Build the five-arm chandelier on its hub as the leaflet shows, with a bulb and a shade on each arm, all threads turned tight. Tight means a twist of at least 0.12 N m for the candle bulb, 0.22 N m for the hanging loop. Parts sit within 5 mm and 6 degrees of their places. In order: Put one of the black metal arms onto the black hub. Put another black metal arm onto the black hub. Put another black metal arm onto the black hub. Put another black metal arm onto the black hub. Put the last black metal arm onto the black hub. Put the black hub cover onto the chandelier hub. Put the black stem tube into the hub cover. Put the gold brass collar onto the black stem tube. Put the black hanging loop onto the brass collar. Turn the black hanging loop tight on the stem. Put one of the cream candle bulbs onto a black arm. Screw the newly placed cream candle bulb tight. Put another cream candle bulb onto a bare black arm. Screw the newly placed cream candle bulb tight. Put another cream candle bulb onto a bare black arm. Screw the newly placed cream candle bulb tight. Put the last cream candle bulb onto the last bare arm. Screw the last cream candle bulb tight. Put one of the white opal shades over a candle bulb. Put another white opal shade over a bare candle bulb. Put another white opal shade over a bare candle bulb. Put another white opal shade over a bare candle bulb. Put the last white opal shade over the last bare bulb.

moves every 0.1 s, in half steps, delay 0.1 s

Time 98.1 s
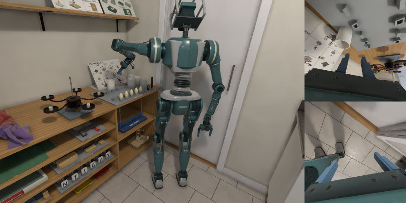C524 R636738585500600500599500513110e644608581 L423607653441580485516493402036e432534597

L622508542490526471500e528496547
L624508542490526471500e534496550
L625508545491528469500e535500548
L625508545493528470500e537506547
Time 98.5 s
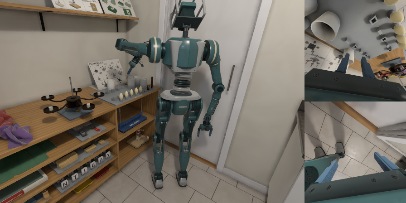C524 R636738585500600500599500513110e644608581 L448609662457590489494485401036e438534607

L627506544495530469500e538506545
L626508543497530470500e541508544
L626508543499530470500
L625506545501530471500
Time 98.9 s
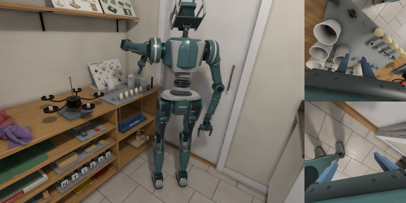C524 R636738585500600500599500513110e643608581 L475610672475597494470486406036e448536617

L623508544501532471500
L616512541502532472500
L601518534503528475500
L566520523504520482500
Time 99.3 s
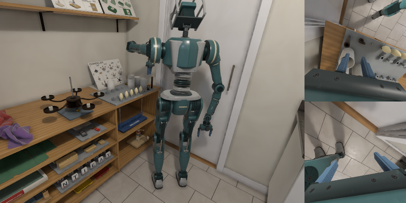C524 R636738585500600500599500513110e643608581 L499613680494600498447495415036e458540625

L534520512503514488500
L513514506503508493500
L505508503
L502502501501500498500
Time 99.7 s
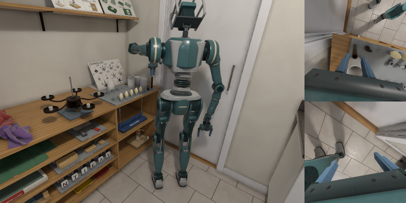C524 R636738585500600500599500513110e643608581 L504616682500600500441500419036e460543626

hold
hold
L496514503
L496532505
L496552503
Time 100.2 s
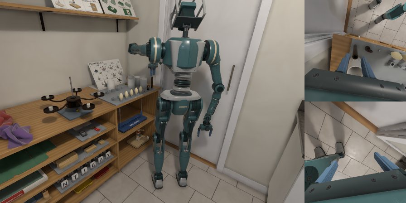C524 R636738585500600500599500513110e643608581 L504618683500600500442500419036e460545626

L499562502
L499556502
L499540502
L500522500
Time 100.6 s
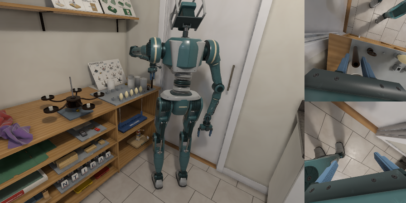C524 R636738585500600500599500513110e643608581 L504630683500600500442500419036e462550626

hold
hold
L500500500500500500474
hold
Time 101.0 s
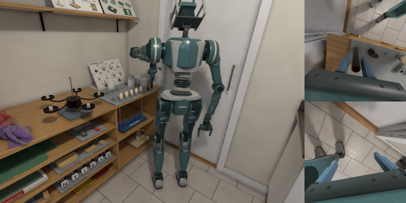C524 R636738585500600500599500513110e643608581 L504631683500600500442500419035e463551626

hold
hold
hold
hold
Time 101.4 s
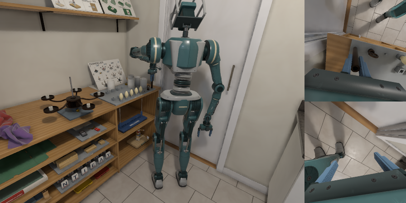C524 R636738585500600500599500513110e643608581 L503631683500600500442500419020e463551626

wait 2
L501488498
L501474498
L500452500
L500434500e486458497
L500422500
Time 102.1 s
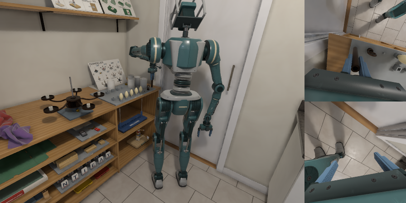C524 R636738585500600500599500513110e644608581 L504624683500600500442500419020e461546626

L500424500
L500446500
L499466502
L500482500
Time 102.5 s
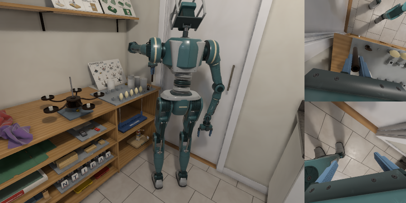C524 R636738585500600500599500513110e644608581 L504611683500600500442500419020e459539626

hold
hold
hold
B499502504
B497506514
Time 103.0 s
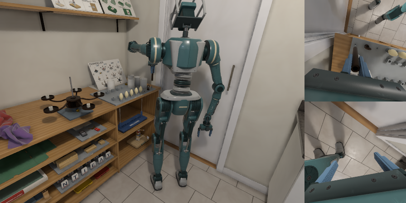C524 R636738585500600500599500513110e643608581 L504609683500600500442500419020e458539625

L498500499 B493512528
B489518542
L496500498 B485523554
B482527564
